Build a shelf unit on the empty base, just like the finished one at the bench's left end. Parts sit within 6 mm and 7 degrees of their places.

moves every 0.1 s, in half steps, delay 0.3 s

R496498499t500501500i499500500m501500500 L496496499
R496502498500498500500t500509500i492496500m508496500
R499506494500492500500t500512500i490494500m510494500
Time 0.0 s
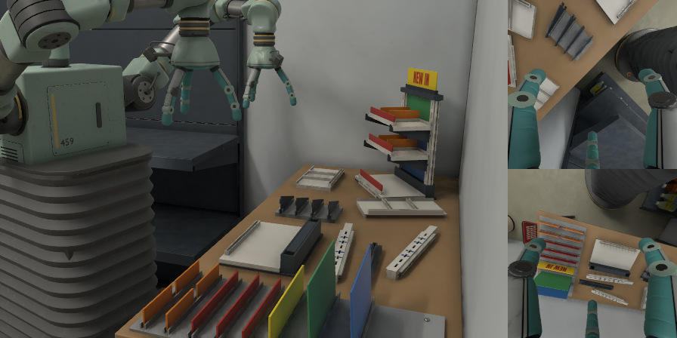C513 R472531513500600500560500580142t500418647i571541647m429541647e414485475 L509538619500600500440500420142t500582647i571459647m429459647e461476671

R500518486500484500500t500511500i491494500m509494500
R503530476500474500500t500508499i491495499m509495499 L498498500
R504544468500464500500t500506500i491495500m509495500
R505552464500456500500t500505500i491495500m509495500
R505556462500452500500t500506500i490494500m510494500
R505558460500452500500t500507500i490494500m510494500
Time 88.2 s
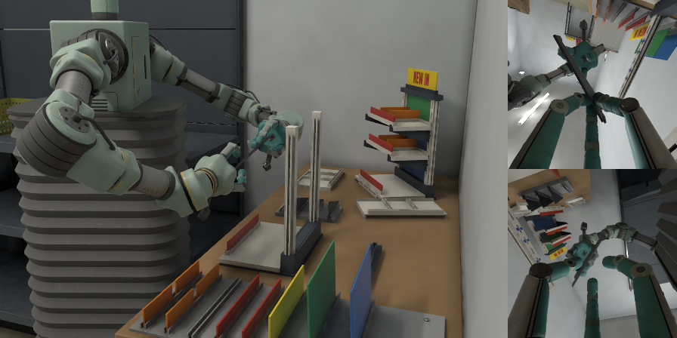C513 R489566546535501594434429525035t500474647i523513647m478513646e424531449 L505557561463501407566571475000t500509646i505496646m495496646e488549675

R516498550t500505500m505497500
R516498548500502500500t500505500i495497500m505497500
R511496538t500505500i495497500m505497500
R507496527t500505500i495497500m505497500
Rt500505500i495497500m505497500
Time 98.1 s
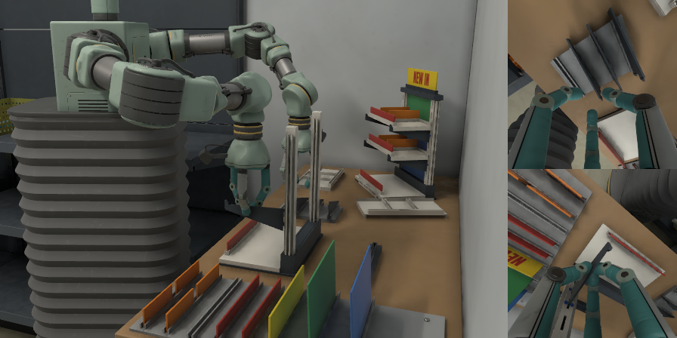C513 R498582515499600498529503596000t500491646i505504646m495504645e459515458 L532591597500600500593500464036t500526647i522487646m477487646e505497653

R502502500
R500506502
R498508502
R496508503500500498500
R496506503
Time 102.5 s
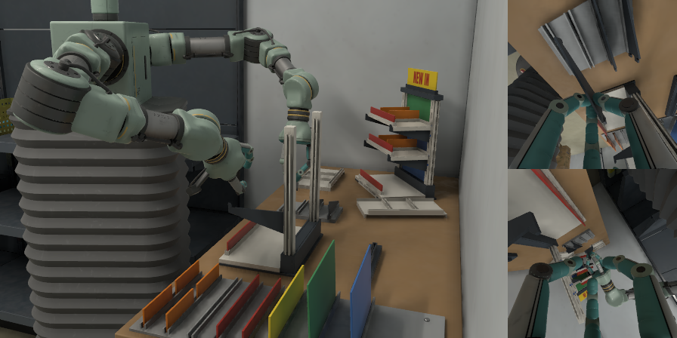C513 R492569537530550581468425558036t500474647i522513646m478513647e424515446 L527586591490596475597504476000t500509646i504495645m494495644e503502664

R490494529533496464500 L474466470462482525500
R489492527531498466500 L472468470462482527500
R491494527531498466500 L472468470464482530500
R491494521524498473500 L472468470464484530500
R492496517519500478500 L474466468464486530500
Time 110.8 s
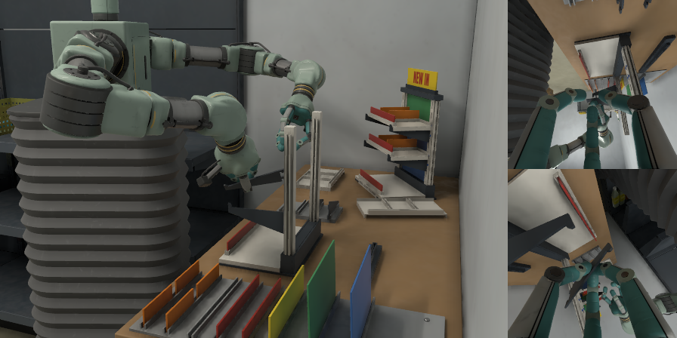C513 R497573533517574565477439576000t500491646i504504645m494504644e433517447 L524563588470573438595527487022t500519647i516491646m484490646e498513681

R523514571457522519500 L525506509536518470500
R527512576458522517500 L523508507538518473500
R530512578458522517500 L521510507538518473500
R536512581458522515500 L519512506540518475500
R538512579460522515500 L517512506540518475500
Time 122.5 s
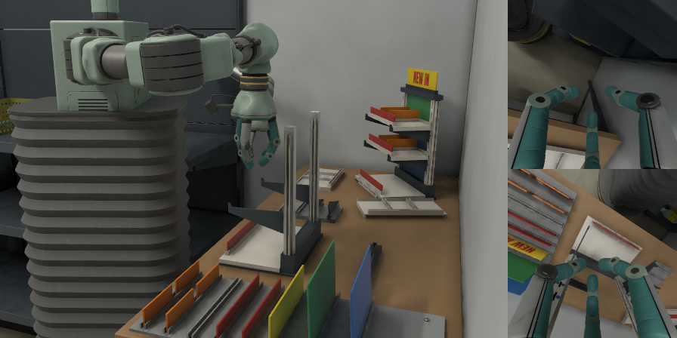C513 R500558524498600500537501593022t500481647i517510647m484510647e467504462 L504598718490599512442485580045t500531647i526485647m474484646e449507729

hold
hold
hold
hold
hold
R498500498 L497496496
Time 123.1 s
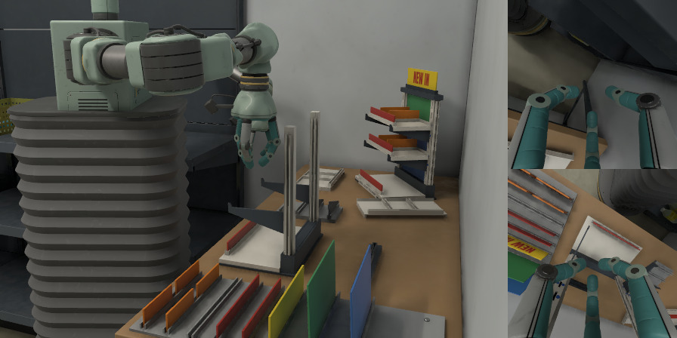C513 R500558524498600500537501593022t500481647i517510647m484510647e467504462 L503599721490599512437484576045t500531647i526485647m474484646e448507729

R499500496
L499494496
hold
hold
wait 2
B501500497
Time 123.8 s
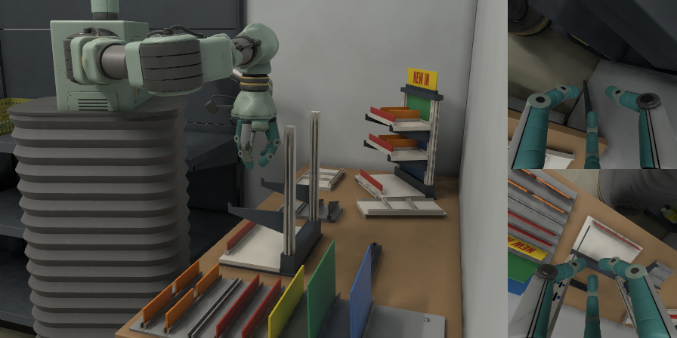C513 R501558523498600500537501593022t500481647i517510647m484510647e467504462 L503598721490599512437484576045t500531647i526485647m474484646e448507729

B502499489
B505498476
B507497462
B510496449
B512495439
B514494430
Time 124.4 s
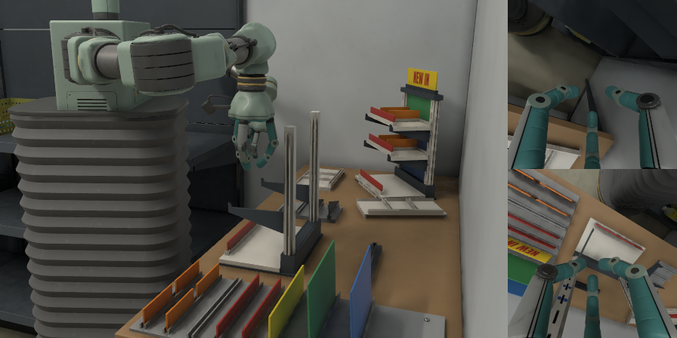C513 R499558519499600499541501591022t500481647i517510647m484510647e464504460 L509598716490599512441485579045t500531647i526485647m474484646e453507728

B515494423
B516493418
B517493416
B517493416
B516493418
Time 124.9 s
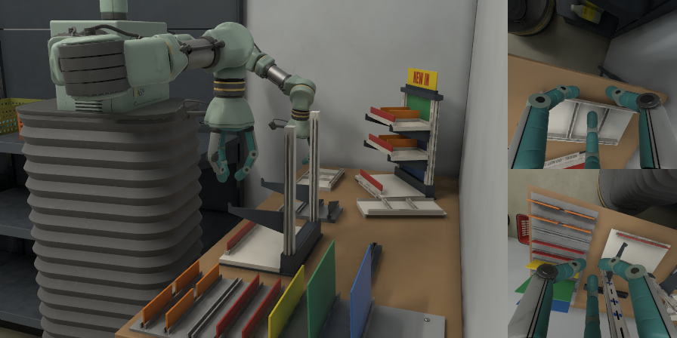C513 R485558493498600500563501578022t500481647i517510647m484510647e434504445 L545598681493599514463484592045t500531647i526485647m474484646e495507706

L496498499500500498500 B515494423
B514494430
B512495439
B510496449
B507497461
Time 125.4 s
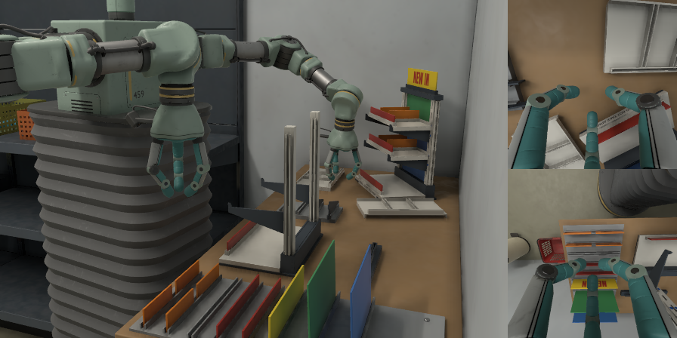C513 R463558471498600501582501558022t500481647i517510647m484510647e401504438 L572598636498599516489484598045t500531647i526485647m474484646e530507673

L498496502 B505498474
B502499488
hold
hold
hold
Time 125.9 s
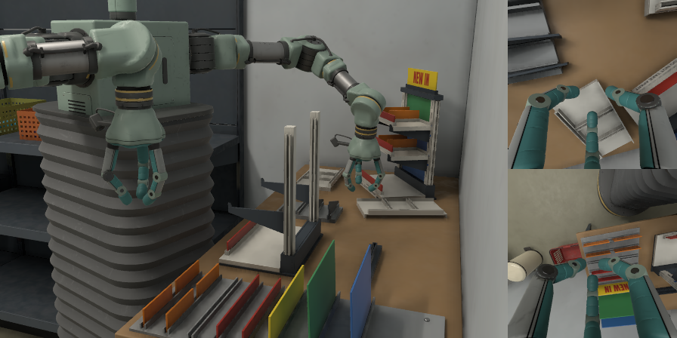C513 R451558463499600501588501547022t500481647i517510647m484510647e386504438 L579598613500599516501484599045t500531647i526485647m474484646e543507655

R498498500
hold
hold
hold
hold
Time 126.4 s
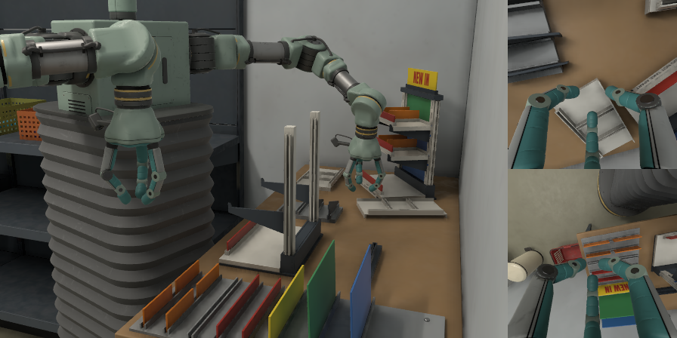C513 R451558463498600501588501547022t500481647i517510647m484510647e386504438 L580598614500599515501485599045t500531647i526485647m474484646e543507655

L507496493
L519496480
L542498459
L562498441
L580498424
L590498415
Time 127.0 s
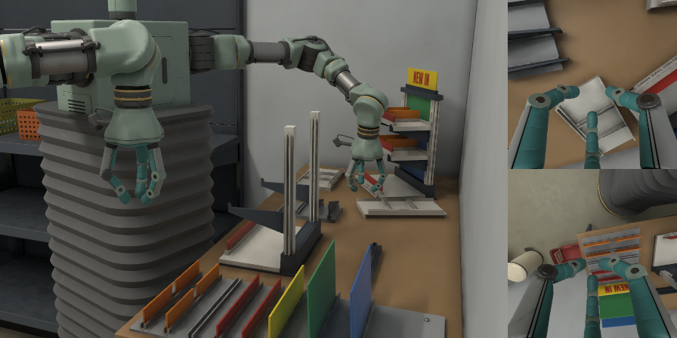C513 R451558463499600501588501547022t500481647i517510647m484510647e386504438 L582598611500599515501485599045t500531647i526485647m474484646e544507652

L590498415
L583498422
L564496438
L544496457
L523496477
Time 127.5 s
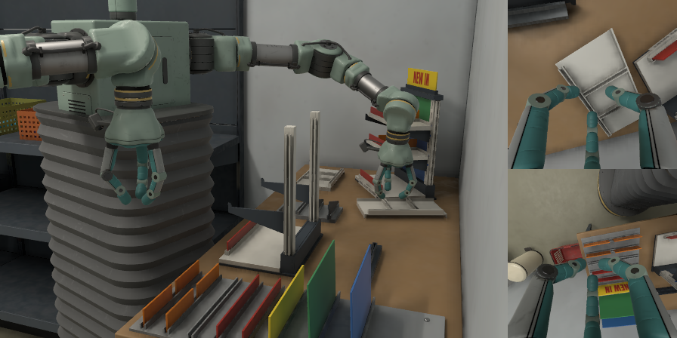C513 R451558463498600501588501547022t500481647i517510647m484510647e386504438 L598599596499599516501484599045t500531647i526485647m474484646e551510634

hold
hold
hold
hold
hold
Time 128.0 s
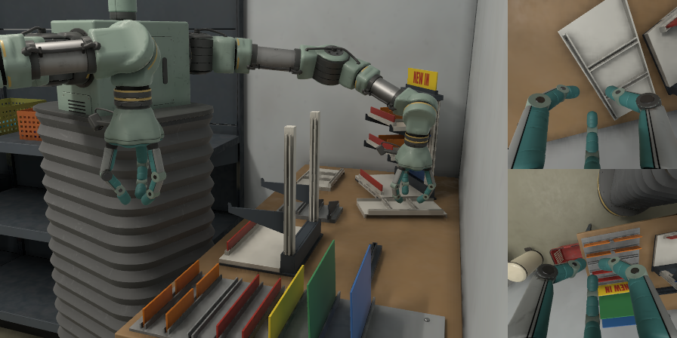C513 R451558463499600501588501547022t500481647i517510647m484510647e386504438 L606599589500599516501484599045t500531647i526485647m474484646e553513618

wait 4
L496504503
L497516506
L497532508
L497544510
L495548509
L497544510
L497532508
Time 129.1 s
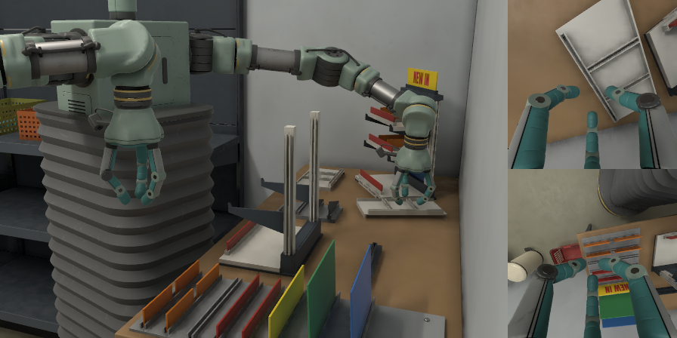C513 R451558463499600501588501547022t500481647i517510647m484510647e386504438 L606601589500599515501485599045t500531647i526485647m474484646e553515618

L497522506
hold
hold
hold
hold
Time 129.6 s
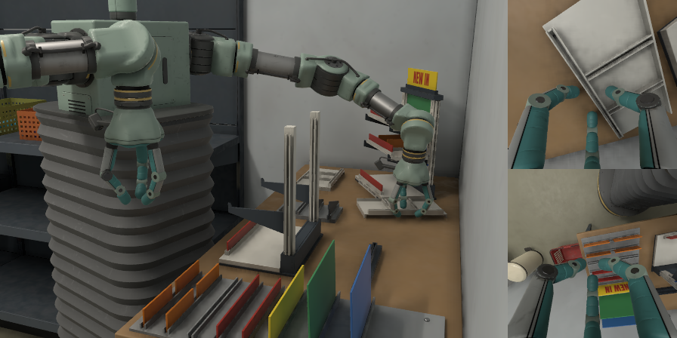C513 R451558463499600501588501547022t500481647i517510647m484510647e386504438 L606610591500599515501485599045t500531647i526485647m474484646e552521616

hold
Lt500495500i496502500m504502500
hold
Lt500495500i496503500m504502500
L496498501t500495500i496503500m504503500
Lt500495500i496503500m504503500
Lt500495500i496502500
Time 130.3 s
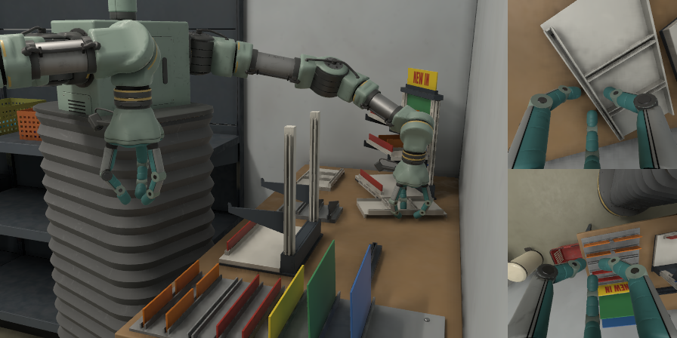C513 R451558463499600501588501547022t500481647i517510647m484510647e386504438 L606611591500599516501484599037t500527647i523486647m477486646e552521616

Lt500494500i496502500m504502500
L498500500500500500500t500494500i496502500m504502500
Lt500494499i496502500m504502500
Lt500493499i496502500m504502500
Lt500494499i496502500m504502500
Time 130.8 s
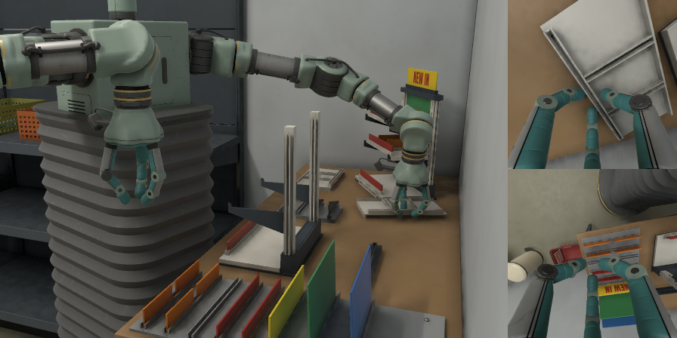C513 R451558463499600501588501547022t500481647i517510647m484510647e386504438 L606610591500599516501484599027t500522647i518490647m481489646e552521616

Lt500495500i496503500m504502500
Lt500497500i495503500m504503500
Lt500500499i495503500m504503500
Li494504499m505504500
L496502501500500500500t500499499i494504499m505504499
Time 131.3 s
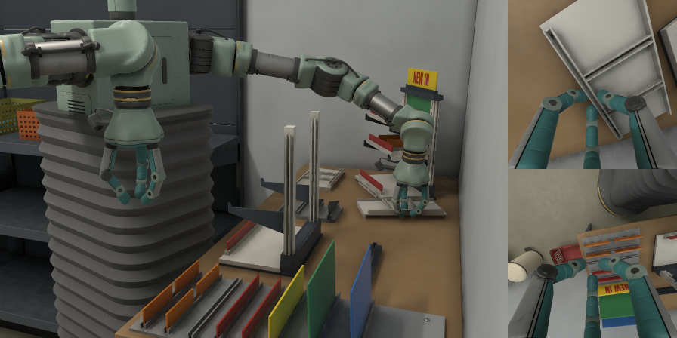C513 R451558463499600501588501547022t500481647i517510647m484510647e386504438 L607610591500599516501484599016t500517647i514492647m486491647e552521616

Lt500499500i494504499m505504499
Li494504499m506504499
hold
Lt500494497i493505495m506504496
Lt500485493i483511487m516510488
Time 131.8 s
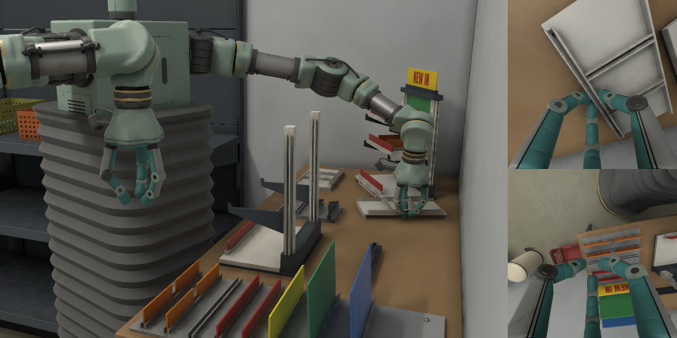C513 R451558463499600501588501547022t500481647i517510647m484510647e386504438 L606610591500599516501484599010t500519647i508494648m491494647e552521616

Lt500477487i474516477m525515478
L496498501t500475486i472518475m527517476
L496490499i473518476
L496476498
L497456496
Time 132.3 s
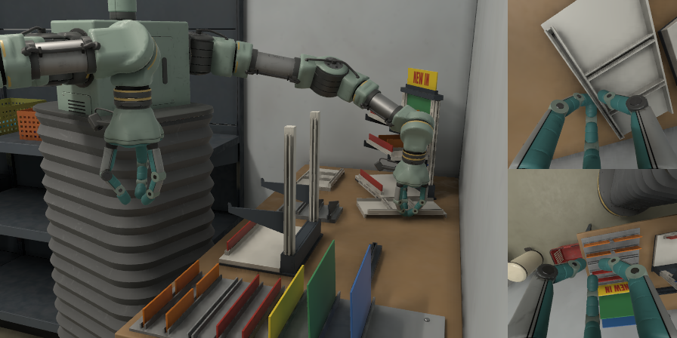C513 R451558463499600501588501547022t500481647i517510647m484510647e386504438 L606610591500599516501484599006t500517646i505495646m494494646e552521616

L493438493500502498500
L487420488500504498500
L477406487500510498500
L464394483498518498500
L450384482499526496500e493416552
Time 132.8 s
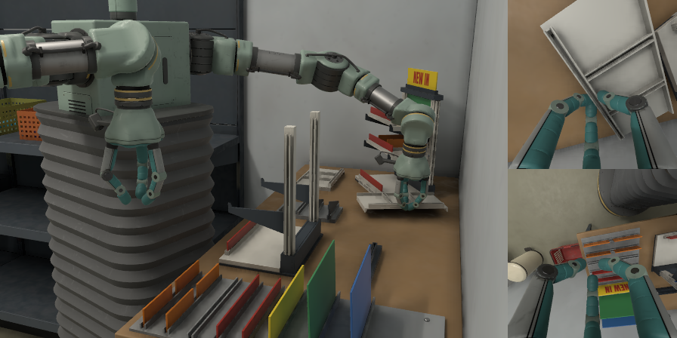C513 R451558463498600501588501547022t500481647i517510647m484510647e386504438 L606604590501599516501484599005t500517646i505494646m494494646e553517618

L440378480499532494500
L434374478501534494500
L432374477501536496500
L431376473500538498500
L429378471500540500500
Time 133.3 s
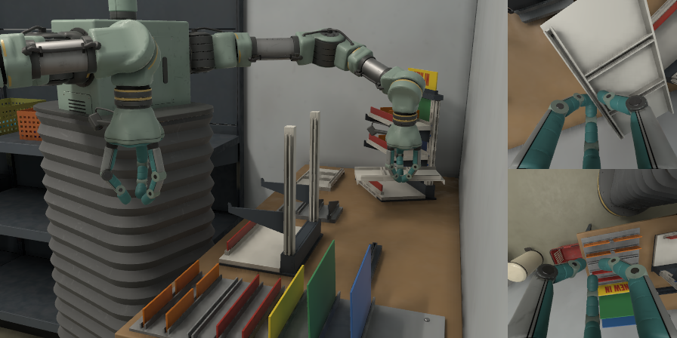C513 R451558463498600501588501547022t500481647i517510647m484510647e386504438 L598582586506599514516485598005t500517646i505494646m494494646e552502629

L428380467500540502500
L426380464499542504500
L424384462499544508500
L420390460499546510500e485438488
L419398457498546512500
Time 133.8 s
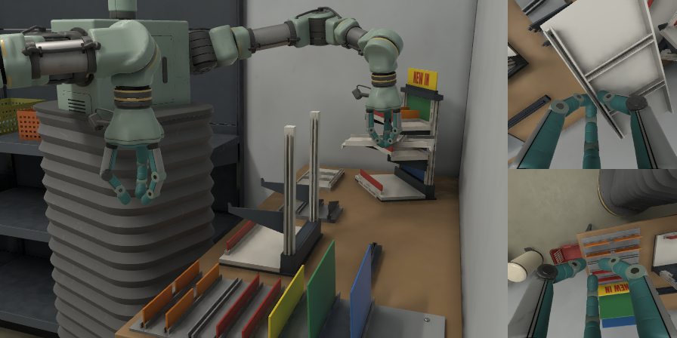C513 R451558463498600501588501547022t500481647i517510647m484510647e386504438 L584557580511599512542485590005t500517646i505494646m494494646e549488637

L419404457498546512500
L417410457498546512500
L415418459498546514500
L410428462498546514500
L406436464496548514500
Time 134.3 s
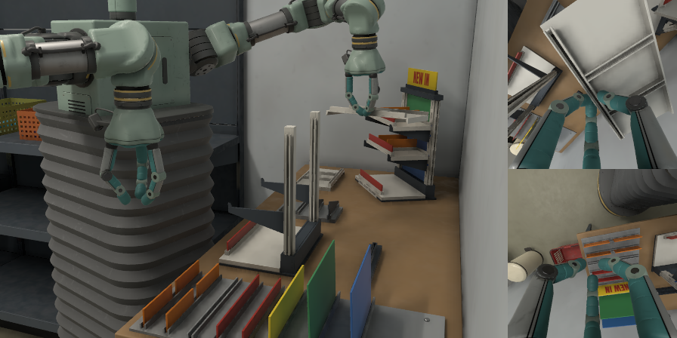C513 R451558463499600501588501547022t500481647i517510647m484510647e386504438 L568536572507599507569490571005t500517646i505494646m494494646e545476636

L401444467496548512500
L395452468497548510500
L389460472499548506500
L382472475499548504500
L376486476500548500500e493472461
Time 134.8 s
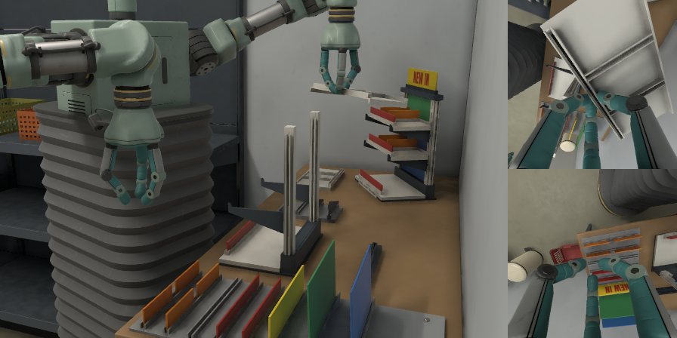C513 R451558463499600501588501547022t500481647i517510647m484510647e386504438 L547522563500600503591499541005t500517646i505494646m494494646e543467631

L374498478498548498500
L372514476499548496500
L372526474499546494500
L375542470499546494500
L380556464497546492500
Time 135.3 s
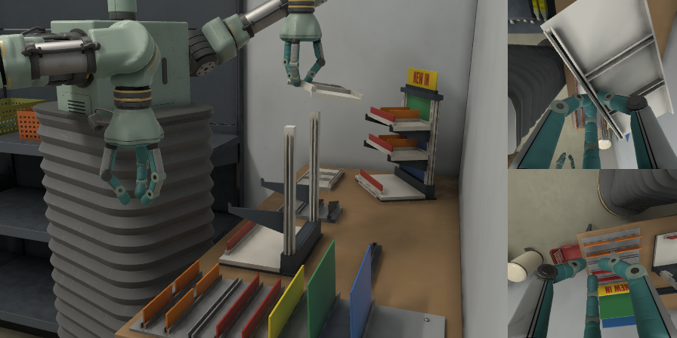C513 R451558463499600501588501547022t500481647i517510647m484510647e386504438 L522519557501600503600499508005t500517646i505494646m494494646e541461623

L386568461497546492500
L391576456495544491500
L397582453495544493500
L404588449493542493500e471524347
L410592446493542493500
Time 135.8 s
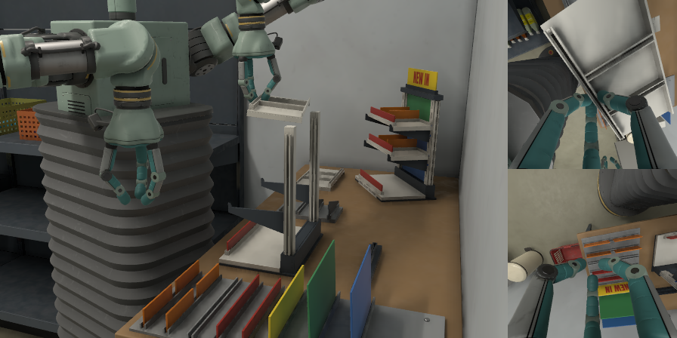C513 R451558463499600501588501547022t500481647i517510647m484510647e386504438 L498531550508600501596492475005t500517646i505494646m494494646e541460600

L414594445493540493500
L418592445493540495500
L426588448493536495500
L441572456493530495500
L456554468494522497500
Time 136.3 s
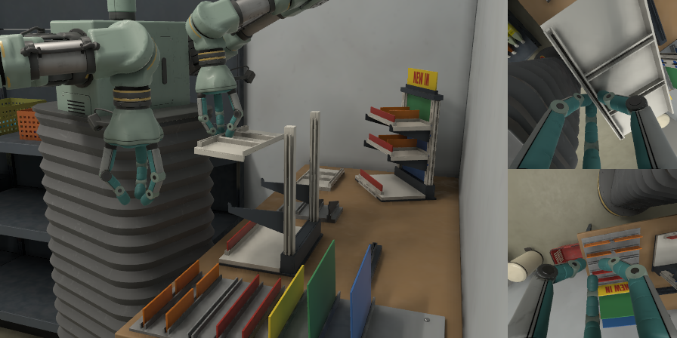C513 R451558463499600501588501547022t500481647i517510647m484510647e386504438 L481548539512599494586487450005t500517646i505494646m494494646e535465574

L474532483496514498500
L487514494
L496504499
hold
hold
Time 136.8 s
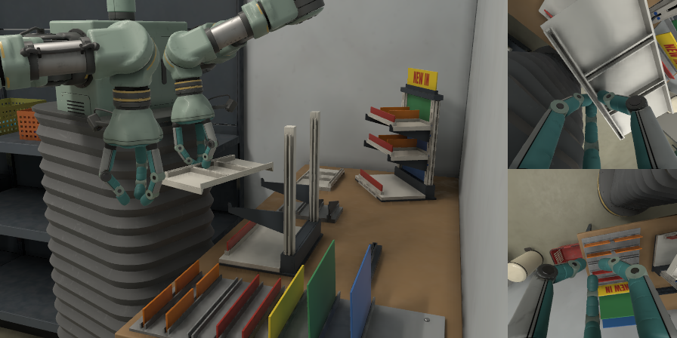C513 R451558463499600501588501547022t500481647i517510647m484510647e386504438 L471562531513599489575483436005t500517646i505494646m494494646e525474553

hold
hold
hold
L501496504
L501496506
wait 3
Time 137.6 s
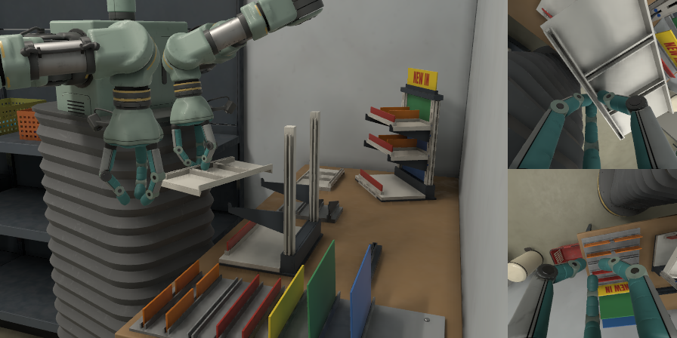C513 R451558463499600501588501547022t500481647i517510647m484510647e386504438 L471562531513598489575483436005t500517646i505494646m494494646e525475553

B500500501
B499500510
B498499525
B497498544
B496497559
B495497569
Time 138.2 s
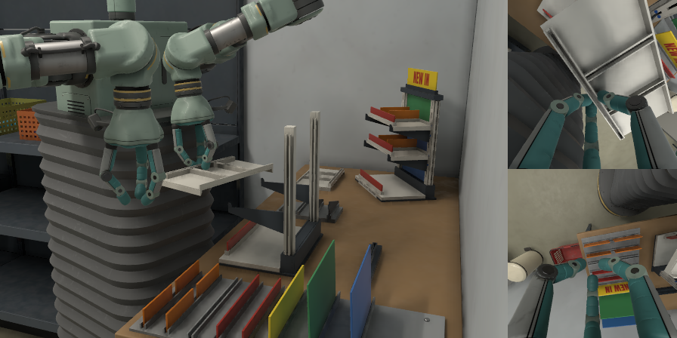C513 R451558463499600501588501548022t500481647i517510647m484510647e387504438 L471562531513598489575483436005t500517646i505494646m494494646e525474553

B494497572
B495498568
B495498558
B497498542
B498499524
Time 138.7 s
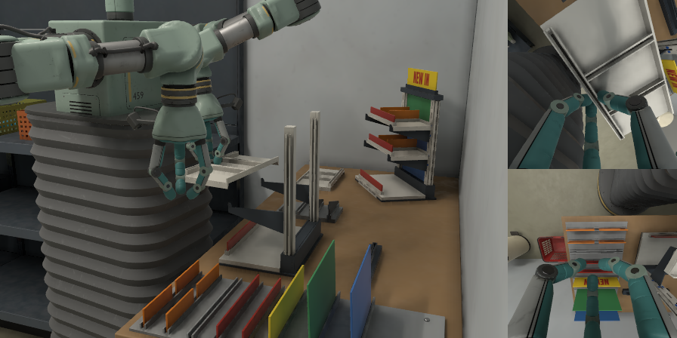C513 R471558472498600500577501564022t500481647i517510647m484510647e413504435 L477562543515598492586483452005t500517646i505494646m494494646e525474575

hold
hold
hold
hold
L499498504
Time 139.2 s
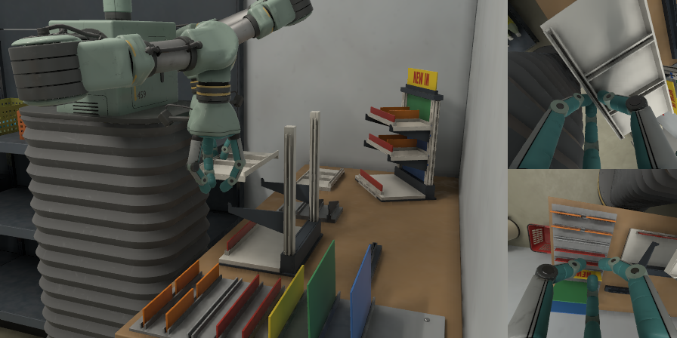C513 R482558480498600500568501574022t500481647i517510647m484510647e429504435 L479562551516598494592483464005t500517646i505494646m494494646e523475589

L506502501
L519510496
L538524489
L557536481
L569546479
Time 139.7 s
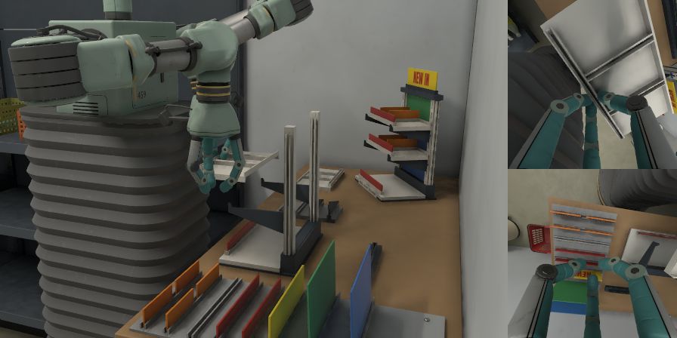C513 R482558480498600500568501573022t500481647i517510647m484510647e429504435 L479562551516598494591483464005t500517646i505494646m494494646e523475589

L571546479
L559538483
L540526487498498498500
L521512495
L508504499
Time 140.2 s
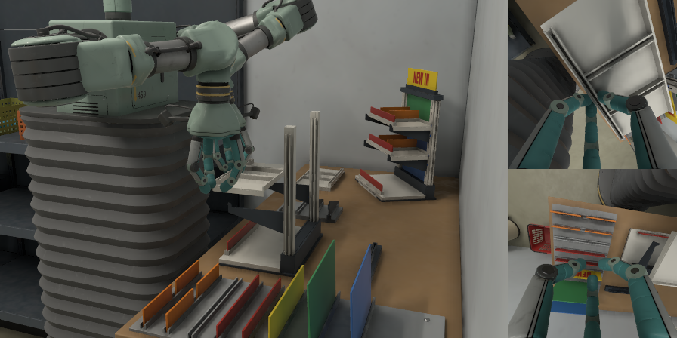C513 R482558480498600500568501573022t500481647i517510647m484510647e429504435 L490570547516599494592483464005t500517646i505494646m494494646e527480593

hold
hold
hold
hold
hold
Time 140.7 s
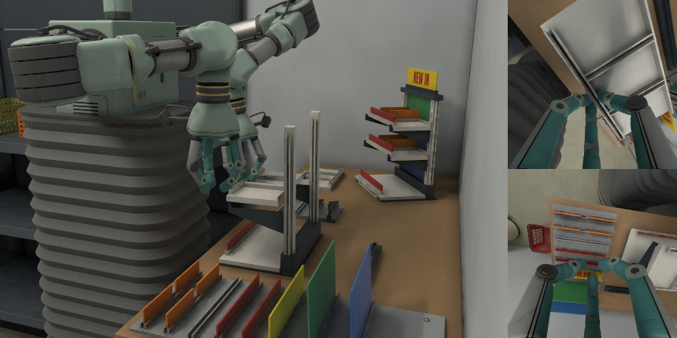C513 R482558480498600500568501573022t500481647i517510647m484510647e429504435 L496574545517598493592482464005t500517646i505494646m494494646e528483595

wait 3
L504502499
L511510495500502498500
L515516494
L513518496
L508518497
L504518501
L502516500
L502512500
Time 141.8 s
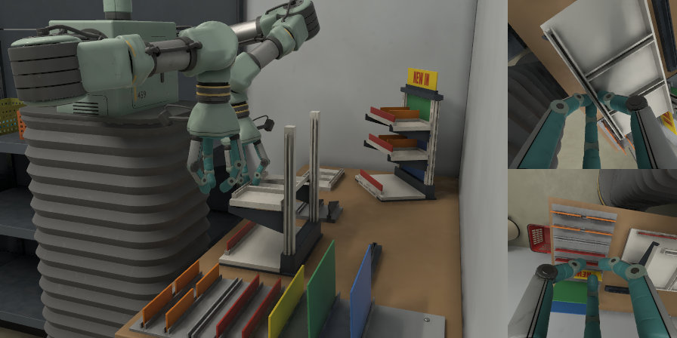C513 R482558480498600500568501573022t500481647i517510647m484510647e429504435 L498576544517598494591482464005t500517646i505494646m494494646e528485594

hold
hold
hold
hold
hold
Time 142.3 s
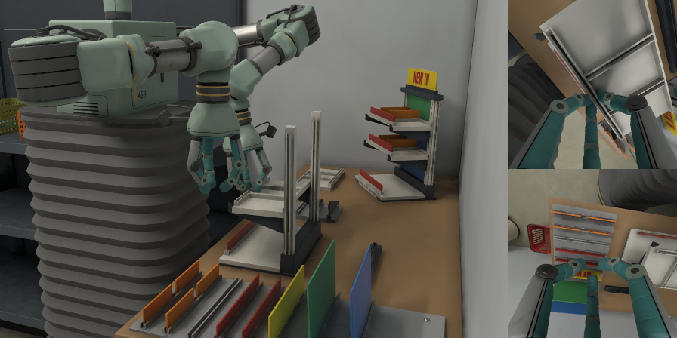C513 R482558480498600500568501573022t500481647i517510647m484510647e429504435 L499579543517598494591482464005t500516646i505494646m494494646e529488594

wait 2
Rt500493500i506503500m494503500 Lt500488495i486510490m514510490
Lt500499500i499500500m501500500
Ri505503500 Lt500502500i501499500m499499500
Lt500503500i502499500m498499500
Lt500504499i503499499m497499499
Lt500508500i511496500m490495500
Lt500510500i515494500m486494500
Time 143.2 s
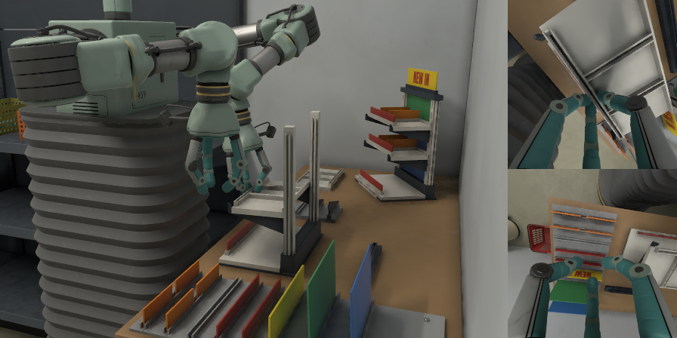C513 R482558480498600500568501573035t500474647i522512647m478513647e429504435 L499579543517598494591482464009t500518646i506493647m493493647e529488594

Lt500506501i517494500
L498498504t500501500i510497500m492498500
Li504499500
R500498500500498500500 L498494504
R506500499500494500500 L496486503t500499500e496484499
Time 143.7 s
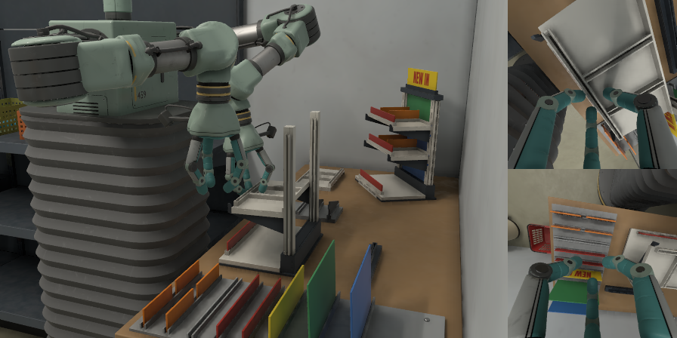C513 R482558480498600500568501573036t500474647i522513647m478513647e429504435 L499580543517598493591482464035t500528646i521487646m480487647e529488594

R515502494500486500500 L495470505e495472505
R526504487500476498500 L495454511
R535504482498464498500 L503446527
R543506477498458498500 L516448548
R547508478498454498500 L535460577
